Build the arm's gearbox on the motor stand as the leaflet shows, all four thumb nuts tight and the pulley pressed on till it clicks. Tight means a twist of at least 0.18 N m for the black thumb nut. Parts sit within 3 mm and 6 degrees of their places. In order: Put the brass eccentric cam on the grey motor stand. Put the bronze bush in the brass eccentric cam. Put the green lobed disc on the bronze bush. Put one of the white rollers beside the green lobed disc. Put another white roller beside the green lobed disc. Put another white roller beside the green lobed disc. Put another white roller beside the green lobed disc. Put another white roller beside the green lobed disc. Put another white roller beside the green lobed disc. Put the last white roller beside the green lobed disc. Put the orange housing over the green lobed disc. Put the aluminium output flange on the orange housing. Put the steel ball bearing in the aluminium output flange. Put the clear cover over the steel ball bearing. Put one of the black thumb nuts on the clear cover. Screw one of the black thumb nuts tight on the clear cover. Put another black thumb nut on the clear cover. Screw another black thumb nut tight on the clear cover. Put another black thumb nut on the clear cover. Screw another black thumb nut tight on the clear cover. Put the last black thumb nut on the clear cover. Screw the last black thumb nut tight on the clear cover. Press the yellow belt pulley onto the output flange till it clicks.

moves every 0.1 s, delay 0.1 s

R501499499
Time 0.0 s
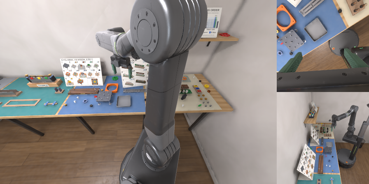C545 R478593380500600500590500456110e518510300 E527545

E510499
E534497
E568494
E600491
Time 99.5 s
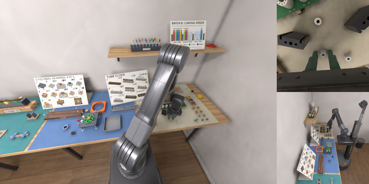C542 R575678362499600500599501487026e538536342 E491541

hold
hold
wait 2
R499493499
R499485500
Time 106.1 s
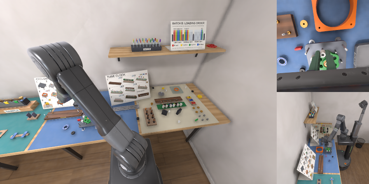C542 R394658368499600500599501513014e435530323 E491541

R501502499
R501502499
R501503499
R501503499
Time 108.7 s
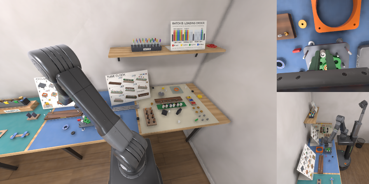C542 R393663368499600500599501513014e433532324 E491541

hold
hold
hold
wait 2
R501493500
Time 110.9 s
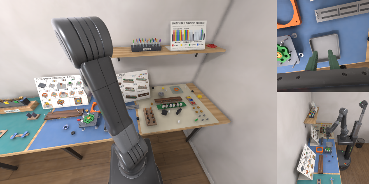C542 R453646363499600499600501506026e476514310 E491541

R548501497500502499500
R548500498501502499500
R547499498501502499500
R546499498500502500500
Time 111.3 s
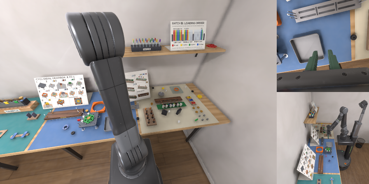C542 R473647362500600500600500503026e484512308 E491541

R546500498500502500500
R546500498500502499500
R545500498500502499500
R545501498500502499500
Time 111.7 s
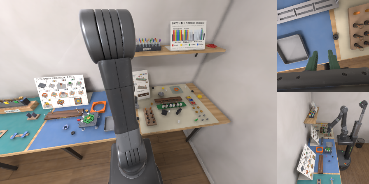C542 R493646361499600499600501500026e491512308 E491541

R546500499500502499500
R546500499500502499500
R546500498500502499500
R547500498500502499500
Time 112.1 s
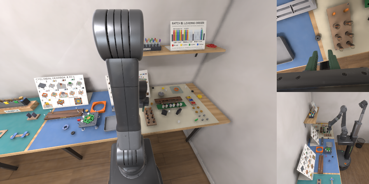C542 R513647360499600499600501497026e497512310 E491541

R548500498500502499500
R547500499500502499500
R546500500500502499500
R545500499500502499500
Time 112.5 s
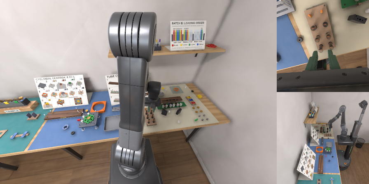C542 R531647359499600500600501494026e503513313 E491541

R545500499500502499500
R546500499
R546500499500502499500
R545501499
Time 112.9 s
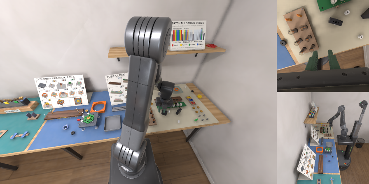C542 R554647358499600500600501491026e515516318 E491541

R545503499500502499500
R543509498
R540516498500501499500
R536524498
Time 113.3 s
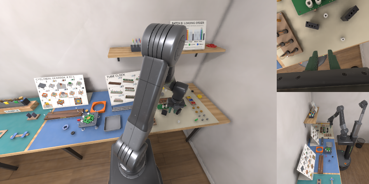C542 R573650358499600500599501489026e527521324 E491541

R532530497
R526528498
R521523498
R515517497
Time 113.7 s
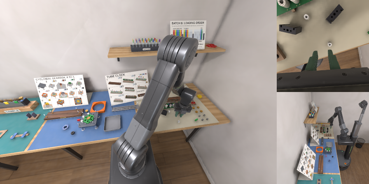C542 R586662357500600500599500488026e539530330 E491541

R510512497
R505506499
hold
hold
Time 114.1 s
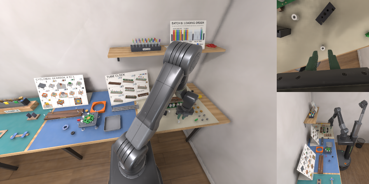C542 R591667356500600500599500488026e543532332 E491541

hold
R499499499
hold
R497499499
hold
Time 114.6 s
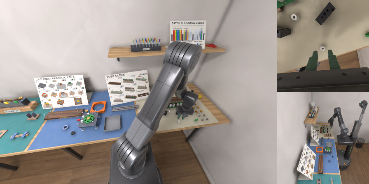C542 R590667356500600500599500488026e542532332 E491541

hold
hold
R500502498
R500505498500501500500
R500507498
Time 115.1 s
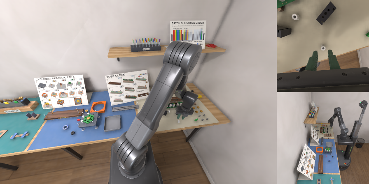C542 R590668356500600500599500488026e543533332 E491541

R501509499
R501513499
R500516499
R500514500
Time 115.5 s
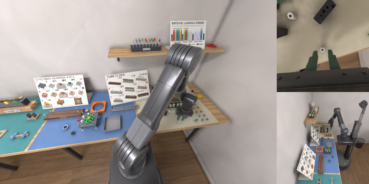C542 R591673355500600500599500487026e546536335 E491541

R500511500
R499508500500500500500
R499506499
R499503499
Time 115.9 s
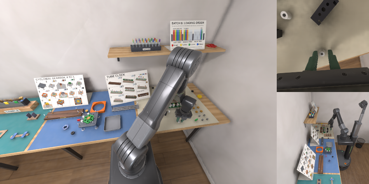C542 R591678355500600500599500487026e548539337 E491541

hold
hold
R499499499500500500474
hold
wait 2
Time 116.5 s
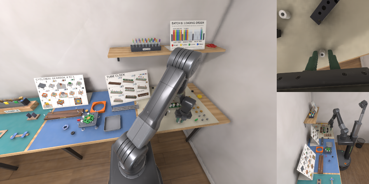C542 R591678355500600500599500487026e548539337 E491541

hold
hold
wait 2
R499493500
R499485499
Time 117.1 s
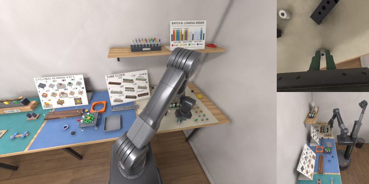C542 R591678355500600500599500487013e548538337 E491541

R499477499
R499471499
R499463499
R498457499
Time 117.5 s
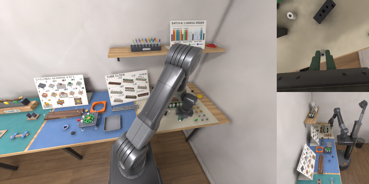C542 R591667355500600500599500487013e542531330 E491541

R492456498
R483461497
R470473497
R460484497500500501500
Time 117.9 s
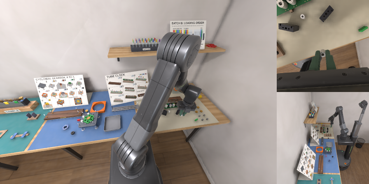C542 R585649354500600500599500487013e529521321 E491541

R456491498
R455495498
R454496497
R453497496
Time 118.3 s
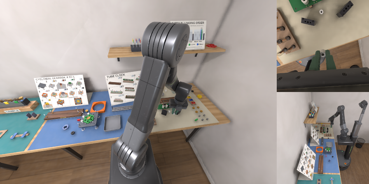C542 R567646354500600500599500487013e517516316 E491541

R453498496
R454499496500499500500
R453500496500498500500
R452500496500498501500
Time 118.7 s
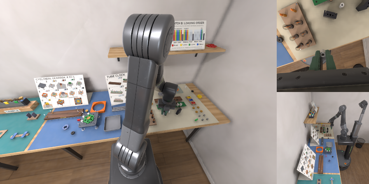C542 R546645352500600500599500488013e507512310 E491541

R453500497501498501500
R453501497501497501500
R453501496500497501500
R454500495500498501500
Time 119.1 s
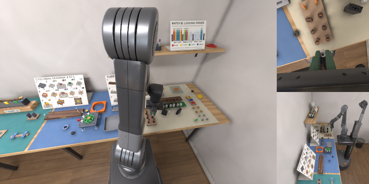C542 R526646351500600500600500492013e499511304 E491541

R454499497500498501500
R454499498500497501500
R455501497
R455502497500498501500
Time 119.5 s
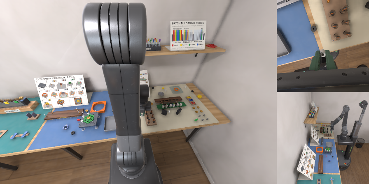C542 R506646349500600500600500496013e494510299 E491541

R454502497500497501500
R452501497
R452501497500498501500
R453501498500497501500
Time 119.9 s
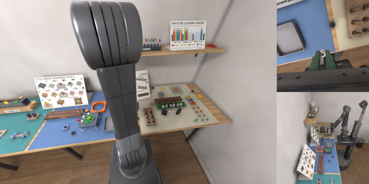C542 R486646347500600500600500499013e489510297 E491541

R454500498
R453500497500498501500
R453500497500497501500
R453500498
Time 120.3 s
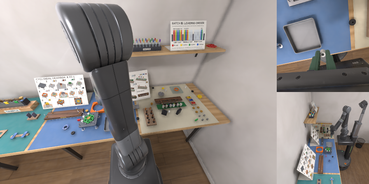C542 R465647346500600500600500502013e483511299 E491541

R453500498499498501500
R454501498499497501500
R454501498500497501500
R454500498500498501500
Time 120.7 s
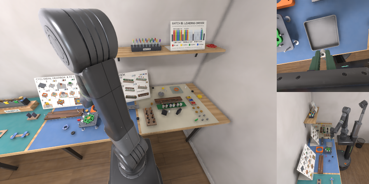C542 R445647345500600500600500506013e474512301 E491541

R454500497500498501500
R454501497500498501500
R454501496500498501500
R454501496499498501500
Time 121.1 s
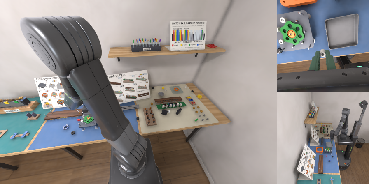C542 R425647343500600500600500509013e463516302 E491541

R455502496499497500500
R458506497
R469513498500498501500
R482519500
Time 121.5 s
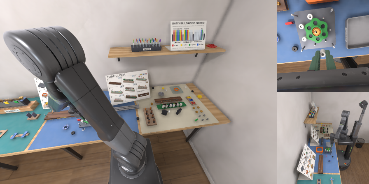C542 R406650341500600500599500513013e451521304 E491541

R494519501
R500515501
R502508500
hold
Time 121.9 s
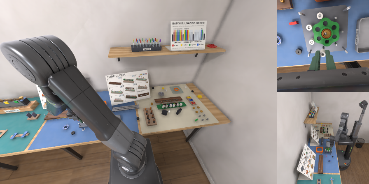C542 R403657342499600500599501513013e446524306 E491541

hold
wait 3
R502499501
hold
R502500500
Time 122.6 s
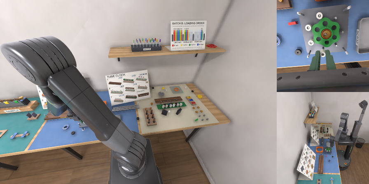C542 R403657342499600500599501513013e446524306 E491541

hold
hold
hold
R501499500
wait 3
R501501500
R501502500
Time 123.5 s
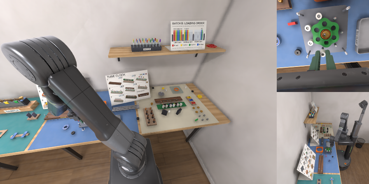C542 R403657342499600500599501513013e446524307 E491541

R501503500
R501502500
R501502499
R501502499
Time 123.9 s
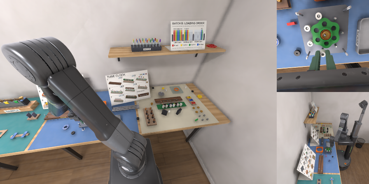C542 R403659342499600500599501513013e445525307 E491541

R501503499
R501503500
R502503499
R502503499
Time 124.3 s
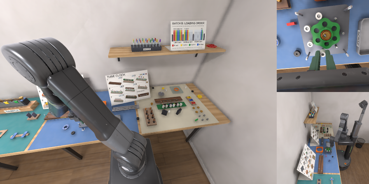C542 R403660342499600500599501513013e444525307 E491541

R502503499
R502504499
R502504499
R502503499
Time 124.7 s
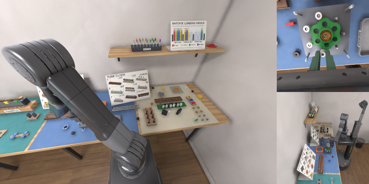C542 R403661342499600500599501513013e443526308 E491541

R502503499
R502503499
R502502499
R502502499
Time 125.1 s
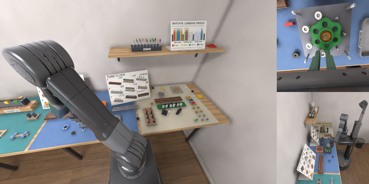C542 R403663342499600500599501513013e442526308 E491541

hold
hold
R502500499500500499515
R502500499500500499513
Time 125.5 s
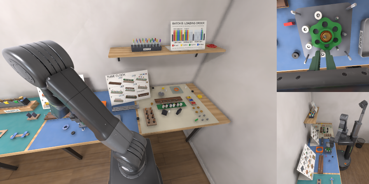C542 R403663342499600500599501513013e442527308 E491541

hold
hold
R502500500
hold
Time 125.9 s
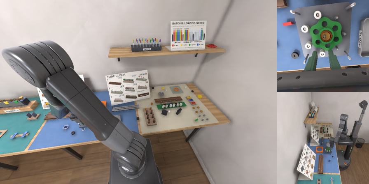C542 R404663342500600500599500513026e441527308 E491541

hold
hold
R501494500
R501487500
R501478500
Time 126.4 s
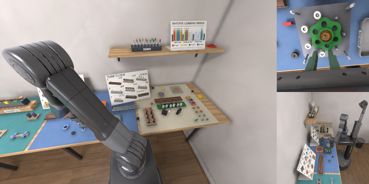C542 R404662342500600500599500513026e443525307 E491541

R503471501
R512467503500501500500
R523468505500502500500
R534478507500502500500
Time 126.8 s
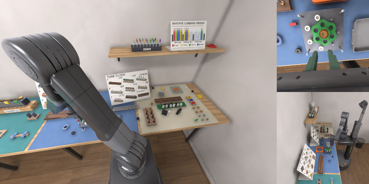C542 R406651343500600500599500513026e451521305 E491541

R541490509500502500500
R544498509500503500500
R544501508500503500500
R545501508500503500500
